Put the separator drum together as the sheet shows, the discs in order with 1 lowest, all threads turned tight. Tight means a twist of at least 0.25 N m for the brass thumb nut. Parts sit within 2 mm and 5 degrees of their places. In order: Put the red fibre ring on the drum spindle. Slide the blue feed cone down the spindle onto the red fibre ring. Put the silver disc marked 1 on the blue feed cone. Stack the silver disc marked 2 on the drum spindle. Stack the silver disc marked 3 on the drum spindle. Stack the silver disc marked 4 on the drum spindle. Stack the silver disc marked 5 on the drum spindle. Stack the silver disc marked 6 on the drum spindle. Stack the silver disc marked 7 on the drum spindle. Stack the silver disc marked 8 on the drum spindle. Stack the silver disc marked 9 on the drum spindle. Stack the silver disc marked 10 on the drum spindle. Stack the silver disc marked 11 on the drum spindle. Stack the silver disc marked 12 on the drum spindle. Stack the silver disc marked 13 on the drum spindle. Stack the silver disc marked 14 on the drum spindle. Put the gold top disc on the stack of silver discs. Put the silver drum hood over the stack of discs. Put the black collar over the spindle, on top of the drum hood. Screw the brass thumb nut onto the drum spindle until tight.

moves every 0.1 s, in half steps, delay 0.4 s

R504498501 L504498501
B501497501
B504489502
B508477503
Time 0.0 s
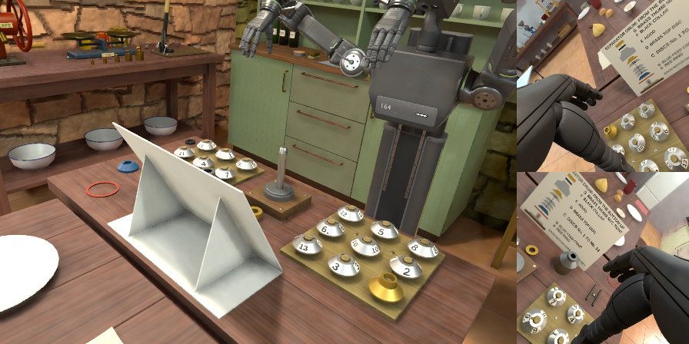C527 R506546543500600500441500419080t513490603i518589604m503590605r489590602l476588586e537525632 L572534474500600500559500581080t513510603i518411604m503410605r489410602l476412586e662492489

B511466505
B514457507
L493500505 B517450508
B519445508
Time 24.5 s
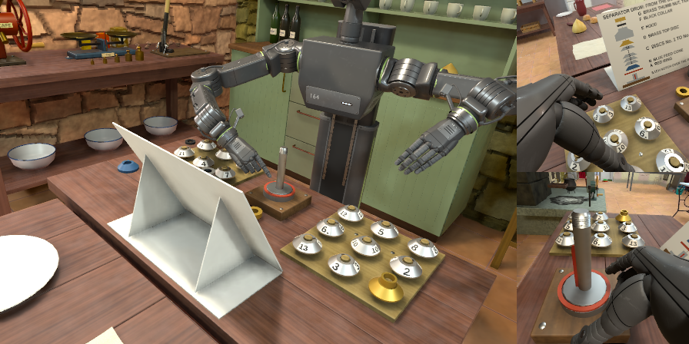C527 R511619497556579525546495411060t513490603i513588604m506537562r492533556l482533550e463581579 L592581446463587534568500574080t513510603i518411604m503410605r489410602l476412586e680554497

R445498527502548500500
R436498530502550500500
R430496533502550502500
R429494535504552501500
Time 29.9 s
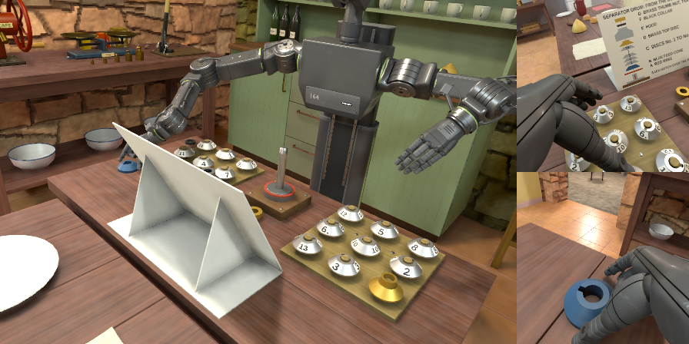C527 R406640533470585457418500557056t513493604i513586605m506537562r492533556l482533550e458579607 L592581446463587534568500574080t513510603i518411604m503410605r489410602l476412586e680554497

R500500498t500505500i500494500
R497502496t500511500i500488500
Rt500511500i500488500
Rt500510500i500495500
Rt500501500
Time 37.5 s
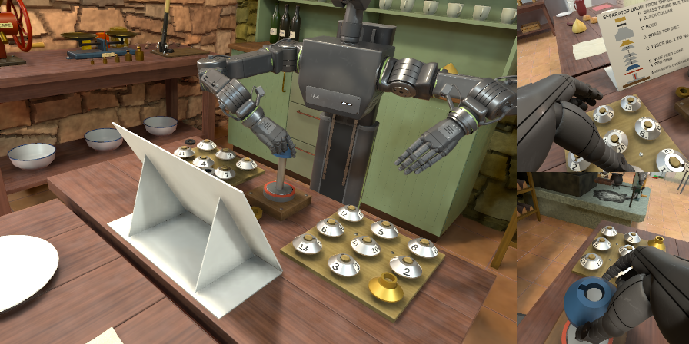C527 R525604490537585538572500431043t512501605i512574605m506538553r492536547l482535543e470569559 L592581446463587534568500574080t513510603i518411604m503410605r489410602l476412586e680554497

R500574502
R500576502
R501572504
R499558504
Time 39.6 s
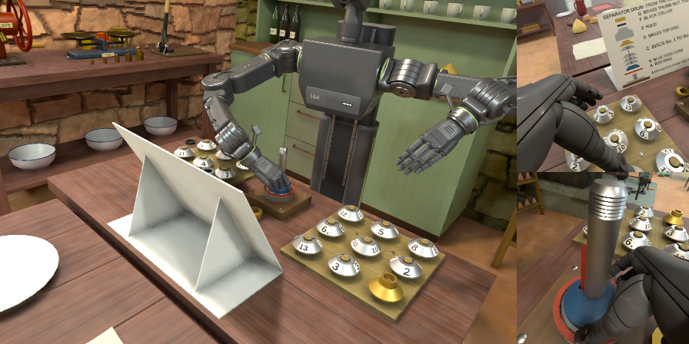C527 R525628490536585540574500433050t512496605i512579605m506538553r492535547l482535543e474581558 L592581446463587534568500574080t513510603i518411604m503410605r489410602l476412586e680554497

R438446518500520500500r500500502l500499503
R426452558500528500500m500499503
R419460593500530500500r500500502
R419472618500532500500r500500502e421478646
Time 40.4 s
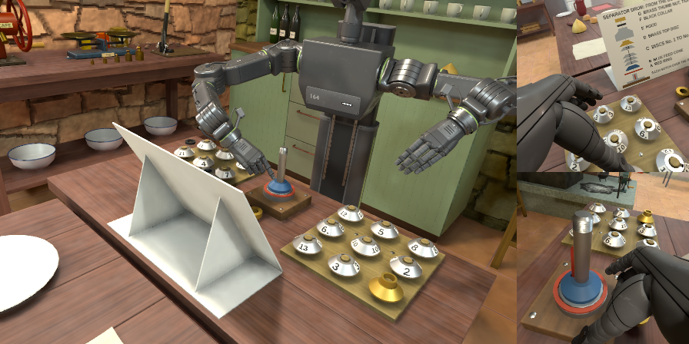C527 R508617497541585533562500421059t512491603i512588604m506537562r492534554l482532549e463574572 L592581446463587534568500574080t513510603i518411604m503410605r489410602l476412586e680554497

R433516642500532498500
R435524642502532498500
R437532641502532500500
R441542639502532500500
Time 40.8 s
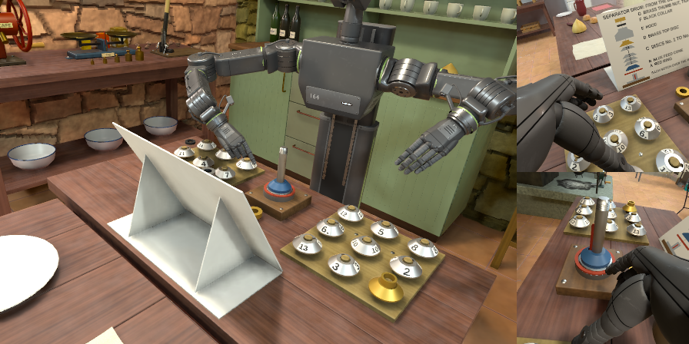C527 R497617518546585525547500412059t512491603i512588604m506537562r492534555l482532550e456570599 L592581446463587534568500574080t513510603i518411604m503410605r489410602l476412586e680554497

R444552632500532500500
R452562611500530500500
R465568586500530502500
R478564556502522502500
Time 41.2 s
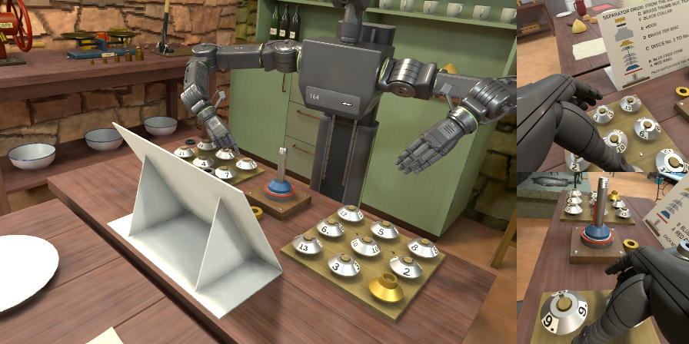C527 R487622539551585516531500405059t512491603i512588604m506537562r492534556l482532550e459566625 L592581446463587534568500574080t513510603i518411604m503410605r489410602l476412586e680554497

R488552530
R496534513
hold
R500506502500500500500
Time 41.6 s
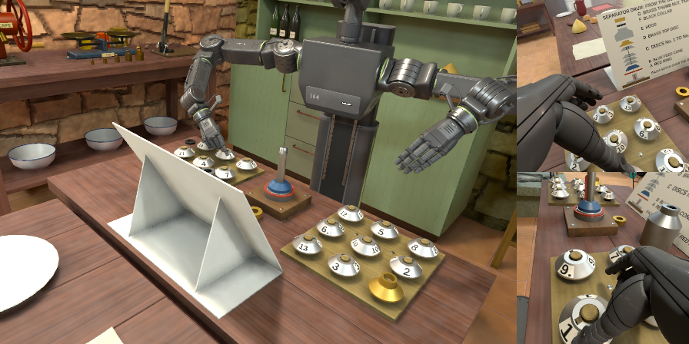C527 R481633554553585507514500401059t512491603i512588604m506537562r492534556l482532550e463562638 L592581446463587534568500574080t513510603i518411604m503410605r489410602l476412586e679554497

hold
R500500502
hold
hold
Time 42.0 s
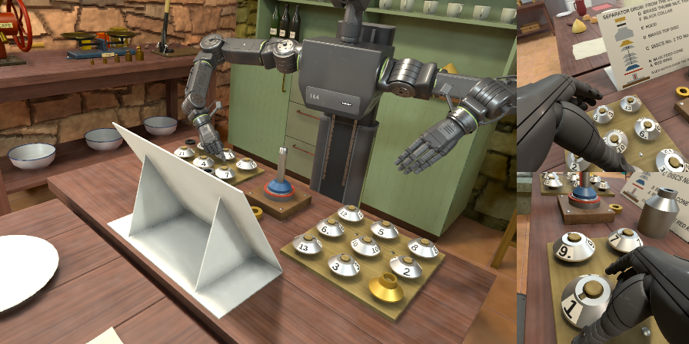C527 R480636555553585507513500401059t512491603i512588604m506537562r492534556l482532550e463562638 L592581446463587534568500574080t513510603i518411604m503410605r489410602l476412586e679554497

R506500501t500506501i500497501
R510500502500502500500t500512501i500492501
Rt500510501i500488501
Rt500505500i500490500
Rt500501500i500501500
Rt500507501i500498501r500500499l500500499
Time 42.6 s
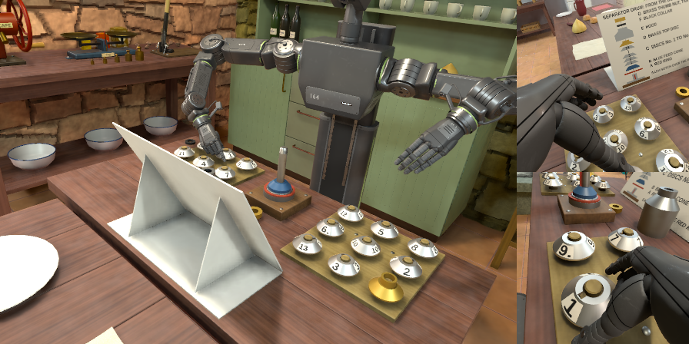C527 R481636555553585507513500401051t512496604i512584605m506537562r492534556l482532550e463562638 L592581446463587534568500574080t513510603i518411604m503410605r489410602l476412586e679554497

Rt501512501i501492502m500500497r500500497l500500498
R500496500t501512501i501488502
R500486502i501487501l501500498
R502472502m500500497r500500498l501500498
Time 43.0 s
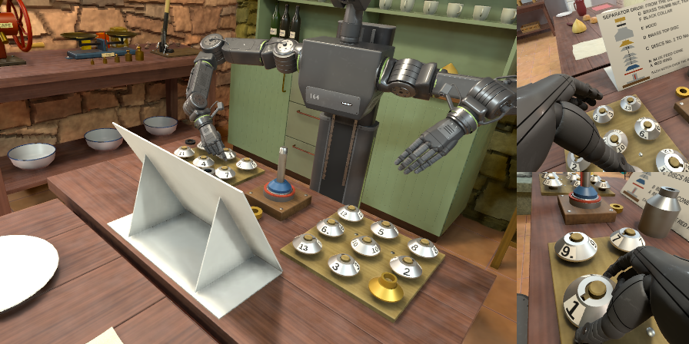C527 R481636555553585506512500401046t512499604i512580605m506537562r492534555l482532550e463562638 L592581446463587534568500574080t513510603i518411604m503410605r489410602l476412586e679554497

R502452502t500511500r500500498
R504432499t500512500i500490500m500500497r500500498l500500498
R510418486500504500500
R520410471500510500500i500490501m500500498r500500498l500500498
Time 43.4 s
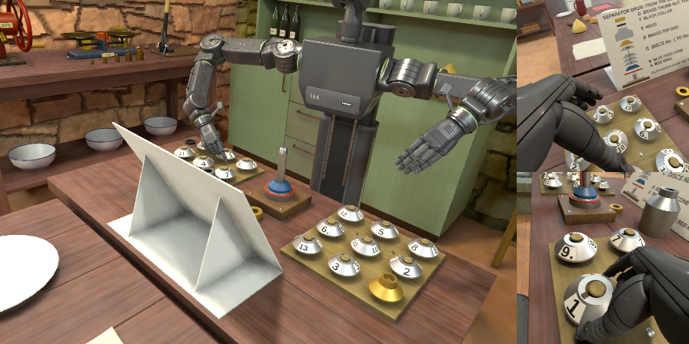C527 R481635555553585506512500401044t513501605i513579606m506537559r492534553l483532548e464562639 L592581446463587534568500574080t513510603i518411604m503410605r489410602l476412586e679554497

R538408447500512500500
R553408427500514500500i501488501m500500498r500500498l500501498
R565412411500516500500
R572418400498516498500
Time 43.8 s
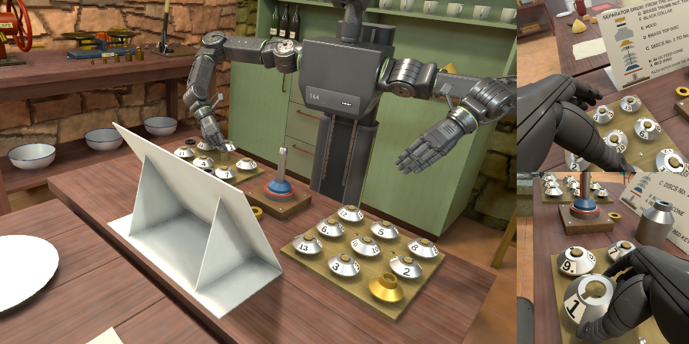C527 R482625554552585506511500401044t512501605i513579605m506537556r492534551l482533546e465558641 L592581446463587534568500574080t513510603i518411604m503410605r489410602l476412586e679554497

R575426395498516498500i500489501m500501499r500501499l500501499e464524412
R578430391498516498500
R580436388498518500500
R582444388498518500500
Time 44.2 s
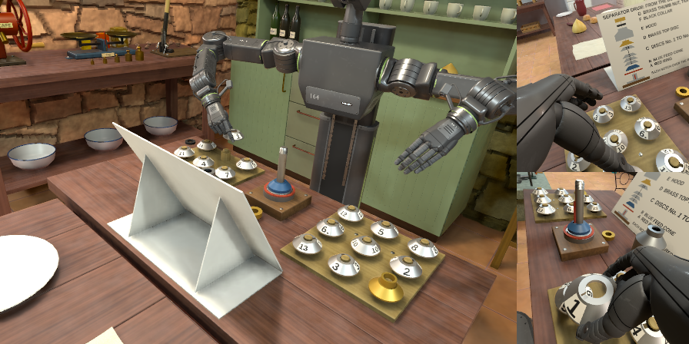C527 R490611543552585503504501400044t512501605i513579606m506537554r492534548l482533544e462560636 L592581446463587534568500574080t513510603i518411604m503410605r489410602l476412586e679554497

R584450386498518498500t501511501r499501499l500501500
R585458384498518498500
R587466381498518498500e503508340
R585476382500518500500e516506340
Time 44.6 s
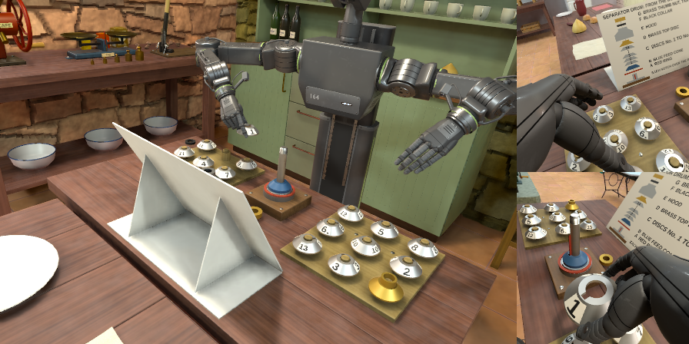C527 R502600525552585498495501400044t512501605i513579606m506538553r492535548l482534543e457564618 L592581446463587534568500574080t513510603i518411604m503410605r489410602l476412586e679554497

R577494395498516500500e525508359
R563514413498516500500
R542534445
R522544472
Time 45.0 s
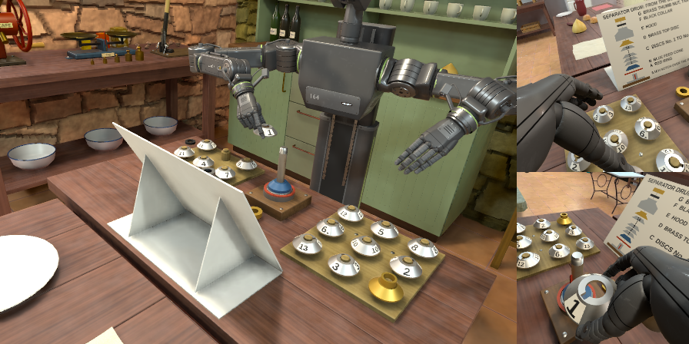C527 R516594504552585493485500401044t513501605i513579606m506538553r491536547l482535543e456566594 L592581446463587534568500574080t513510603i518411604m503410605r489410602l476412586e679554497

R509536491
R502522500
R500510502
hold
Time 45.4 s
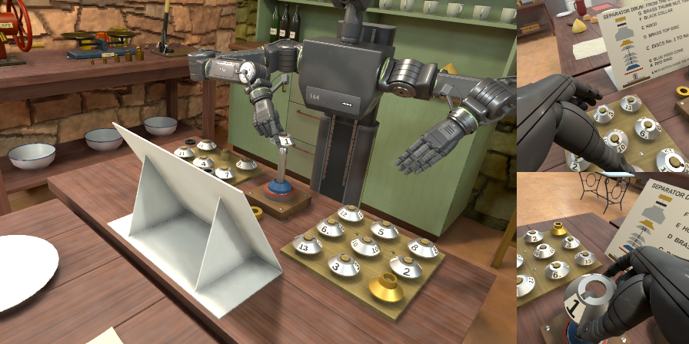C527 R524596493551585489479500402044t513501605i513579606m506538553r491536547l482535543e459568579 L592581445463587534568500574080t513510603i518411604m503410605r489410602l476412586e680554497

hold
hold
R497502505
R495506505
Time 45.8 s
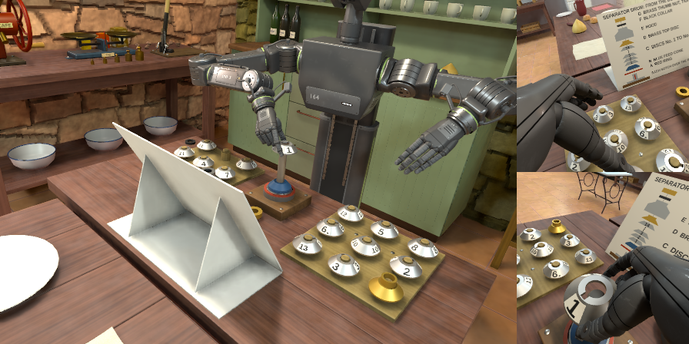C527 R525600492551585488479500402044t513501605i513579606m506538553r491536547l482535543e460570579 L592581446463587534568500574080t513510603i518411604m503410605r489410602l476412586e680554497

R495512505
R497518505
R496524503
R498532502
R498548502
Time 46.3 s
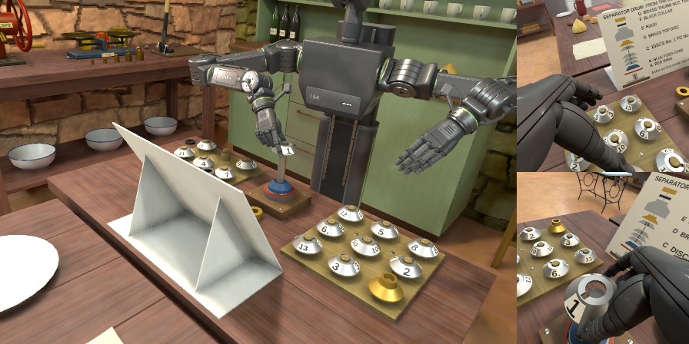C527 R524601492551585488479500402044t513501605i513579606m506538553r491536547l482535543e460571580 L592581446463587534568500574080t513510603i518411604m503410605r489410602l476412586e680554497

R498564502500498500500
R499578504
R499582504e509536505
R501584504e510536502
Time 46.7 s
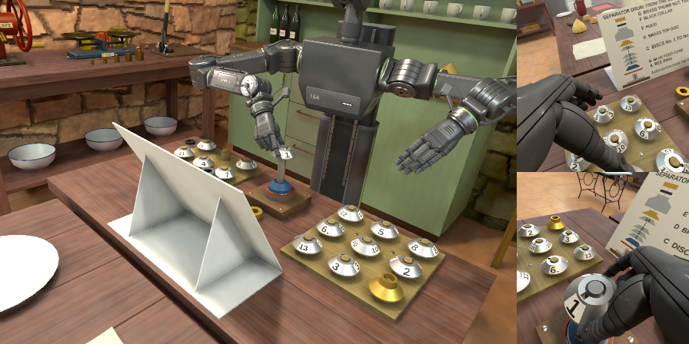C527 R524605492551585488478500402044t513501605i513579606m506538553r491536547l482535543e460573580 L592581446463587534568500574080t513510603i518411604m503410605r489410602l476412586e680554497

R501582504
R500566502
R500544502
R500524502
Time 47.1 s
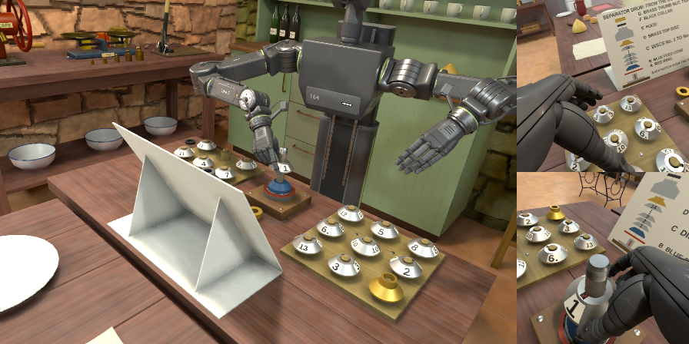C527 R524617492552585489479500402044t513501605i513579606m506538553r491536547l482535543e461579581 L592581446463587534568500574080t513510603i518411604m503410605r489410602l476412586e680554497

hold
hold
hold
R498498502
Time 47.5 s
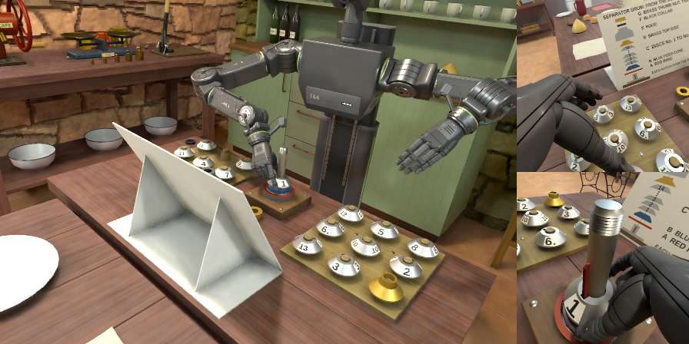C527 R524627492552585489479500402044t513501605i513579606m506538553r491536547l482535543e463583581 L592581446463587534568500574080t513510603i518411604m503410605r489410602l476412586e680554497

hold
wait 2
Lm500501500
Li498500500m500513500r500507501l500501501
Li497500500m500540488r500532497l501517506
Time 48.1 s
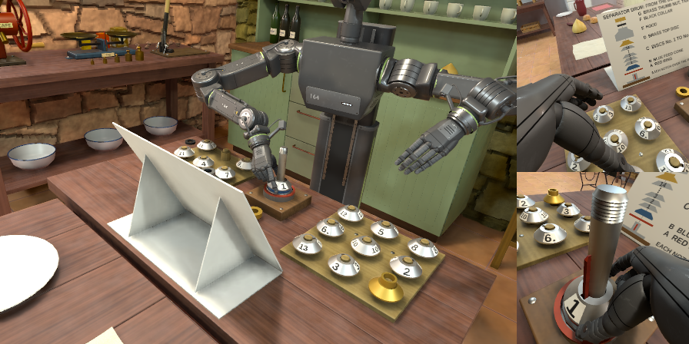C527 R524628492552585489479500402044t513501605i513579606m506538553r491536547l482535543e463583582 L592581446463587534568500574080t513510603i518411604m503410605r489410602l476412586e680554497

Li496500500m501546471r501553476l505544499
Li497500500m502535461r502546460l506552476
Lm502515469r501523459l504535460
Lr501504476l502512468
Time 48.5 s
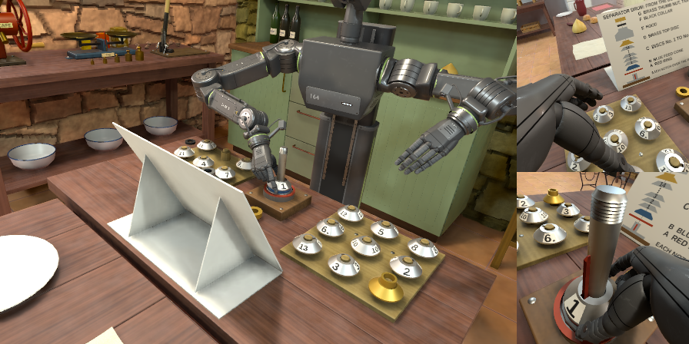C527 R524628492552585489479500402044t513501605i513579606m506538553r491536547l482535543e463583582 L592581446463587534568500574080t513510603i517411604m503419605r489415603l476413586e680554497

Lr500500493l500500485
Lr500500498l501500497
L499508496t500497501i500503501r500500498l500500497
L502528484500504502500t500492502i500508502m500500498
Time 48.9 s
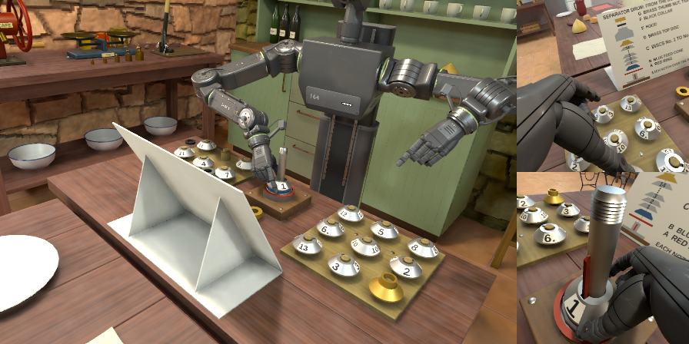C527 R524628492552585489479500402044t513501605i513579606m506538553r491536547l482535543e463583582 L592581446463587534568500574061t513510603i513411604m505463565r491467561l482468559e680554497

L503554469500506502500t500499500i499500500m499500500l500500499
L505576453502508502500
L507594438i500494498m500500501
L507608428500506502500l500499500e452502449
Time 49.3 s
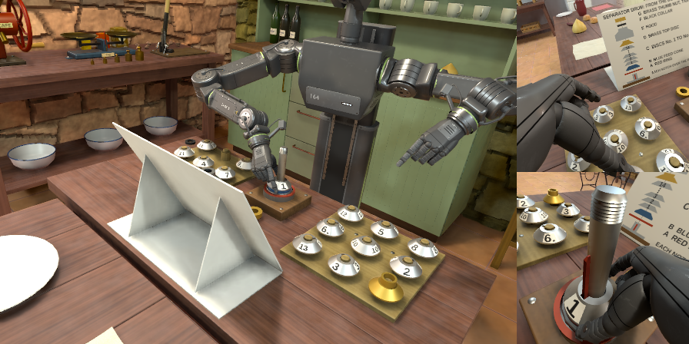C527 R524628492552585489479500402044t513501605i513579606m506538553r491536547l482535543e463583582 L592582445463587534568500574058t513509604i513414605m505463562r491467556l482468551e679554497

L508618422500506502500
L508622420500508502500
L508626422
Re500498498 L506628424498506500500e416564442
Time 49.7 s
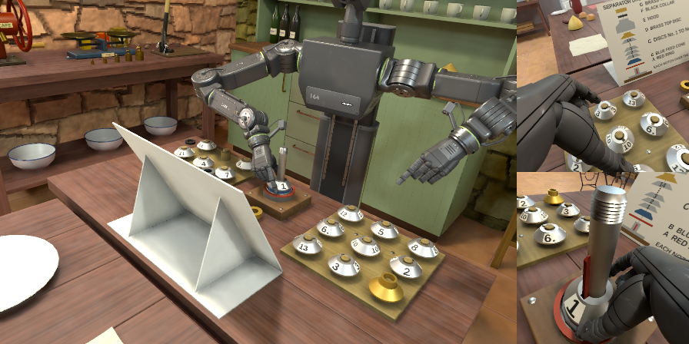C527 R524628492552585489479500402044t513501605i513579606m506538553r491536547l482535543e463583582 L593596436464586537571499570058t513509604i513413604m505463562r491466556l482468551e674552492

L506626436498506500500e418582452
L505618453498508502500e421592464
L504602473500506502500e436584478
L502578488e454568489
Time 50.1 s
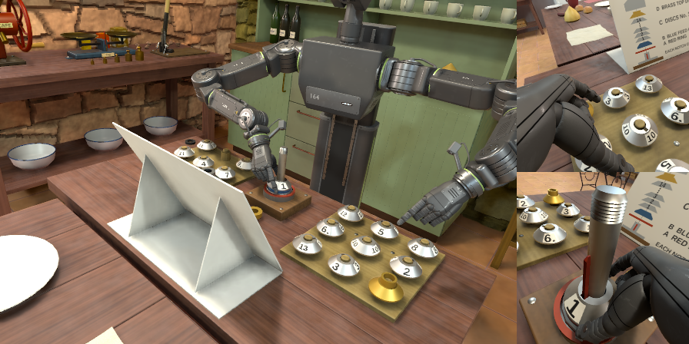C527 R524628492552585489479500402044t513501605i513579606m506538553r491536547l482535543e463583582 L594613425465585539574499568058t513509603i513413604m505463562r491466556l482467550e663557482

L502552498e473548496
L500528502
hold
hold
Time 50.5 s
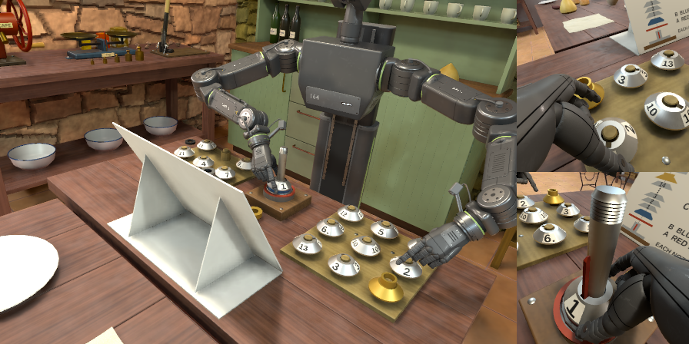C527 R524628492552585489479500402044t513501605i513579606m506538553r491536547l482535543e463583582 L595631417466585541576500564058t513509603i513413604m505463562r491466556l482467550e652570478

hold
hold
hold
hold
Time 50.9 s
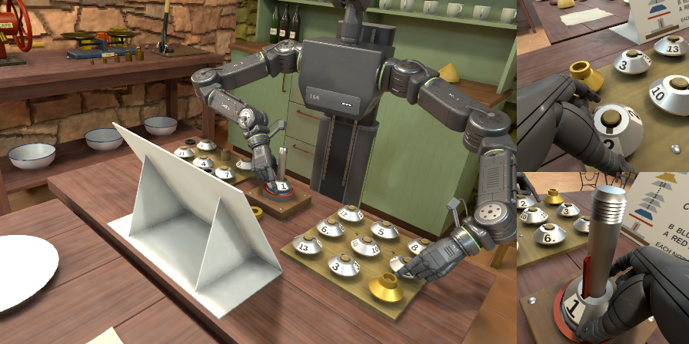C527 R524628492552585489479500402044t513501605i513579606m506538553r491536547l482535543e463583582 L595636416466585541576500564058t513509603i513413604m505463562r491466556l482467550e651573478

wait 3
Rr500501500 Lt500499501i500501501
R500500502t500505501i500495501 L499498506500496500500t500491501i500509501
R500502502t500499500i500501500r500499500 L497498509500494500500i500510501
Rr500499500 Lt500491500i500511500
Rt500498500i500501500 Lt500495501i500503501m500500499l500500499e502506502
Rt500498500i500502500 Lt500491501i500507501m500500498r500500498l500500498
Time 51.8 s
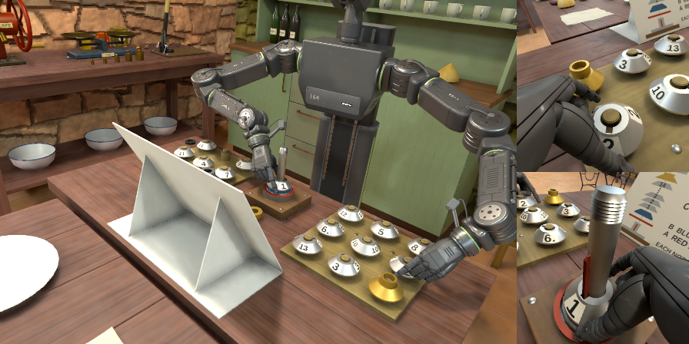C527 R524628492552585489479500402044t513501605i513579606m506538553r491536547l482535543e463583582 L595636416466585541576500565058t513508604i513413604m505463562r491466556l482467550e651573478

R496498503t500497500i500503500 L498498502t500487501i500511501m500500497l501500498
R487494506t500494499i500505499m500499504r500499502l500500502 Lr500500497l501500498
R475488508t500494499i500504499m500500505r500499505l500498504 L498496502i500512501m500500497l501499498
R463474512t500495499i500503499m500500505l500499503 L498486502r500500498
